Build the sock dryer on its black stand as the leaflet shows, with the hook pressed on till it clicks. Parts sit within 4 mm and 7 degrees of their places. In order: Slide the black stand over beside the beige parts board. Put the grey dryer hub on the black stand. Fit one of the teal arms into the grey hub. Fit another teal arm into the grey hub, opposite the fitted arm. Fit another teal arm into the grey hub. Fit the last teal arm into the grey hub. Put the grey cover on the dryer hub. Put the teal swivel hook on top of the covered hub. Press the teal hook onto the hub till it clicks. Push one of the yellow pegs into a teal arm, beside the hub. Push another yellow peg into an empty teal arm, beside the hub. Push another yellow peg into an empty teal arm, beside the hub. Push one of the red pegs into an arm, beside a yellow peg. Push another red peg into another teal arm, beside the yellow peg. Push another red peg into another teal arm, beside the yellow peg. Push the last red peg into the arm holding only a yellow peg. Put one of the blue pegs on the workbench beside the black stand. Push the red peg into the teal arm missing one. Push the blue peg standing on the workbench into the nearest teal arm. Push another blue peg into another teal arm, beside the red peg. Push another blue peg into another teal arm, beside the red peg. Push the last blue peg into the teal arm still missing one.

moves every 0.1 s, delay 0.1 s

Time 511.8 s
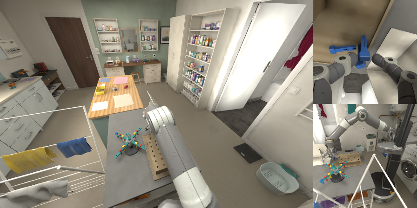C536 R506699421529592525447494585025t500475676i530623659m500523678r470624657e505576327

hold
hold
Rt500505500i500502498m500495500
hold
Rt500505500m500494500
Rt500505500m500494500
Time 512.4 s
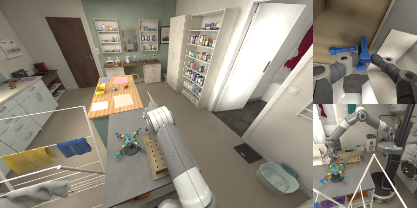C536 R506699421529592525447494584018t500479676i530622659m500519679r470624657e505576327

Rt500506498i500502498m500490496r500499501
Rt500517492i500499501m500473487r500494505
Rt500528486i500495504m500458475r500493506
Rt500530484i500492506m500456473r500492506
Rt500530484i500491507m500455472r500492506
R500497500i500492506r500492506
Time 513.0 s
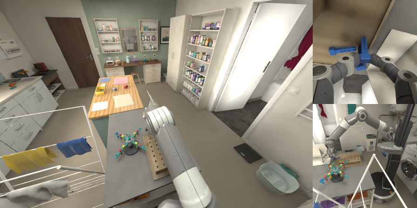C536 R506699421529592525447494584013t500481675i530615665m500517678r470616664e505576327

R500493500t500529485i500492505r500492505
R499489498500499500500i500495503r500492505
R498481495500496500500i500496503r500492505
R497471490500492500500i500494503r500492505
R494468478500489500500i500496502r500492504
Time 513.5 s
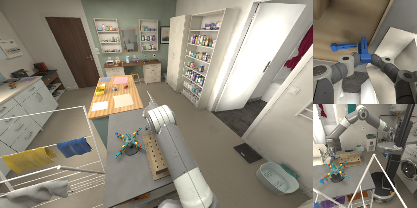C536 R505692420528592527443494582013t500482675i530607671m500518678r470604672e507568323

R489473461500486500500i500501499r500494503
R485478449500484500500
R484481444499484499500r500496502
R486485448499485499500
R488489457499488500500
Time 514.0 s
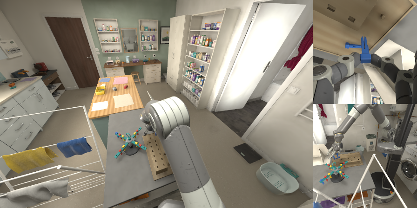C536 R498679396519592534422493562013t500482675i530602674m500517678r470596676e511547302

R491496469499492500500
R495506482499496499500
R498512492
R499513498499500500500
R500509500
